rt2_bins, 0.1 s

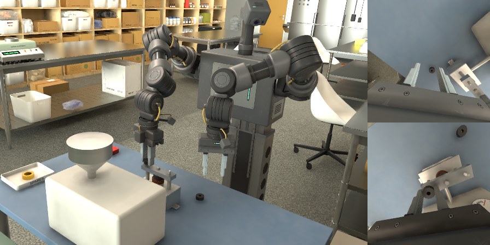R 620 -48 978, 0 0 -100, 21 98 0, 28. L 570 186 997, 0 0 -100, 55 -84 0, 44. Base. Camera 1436 659 1516, -77 -53 -34, -58 81 5

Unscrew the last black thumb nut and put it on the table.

0 128 128 128 128 128 128 155 128 128 128 128 128 128 151 128 128 128
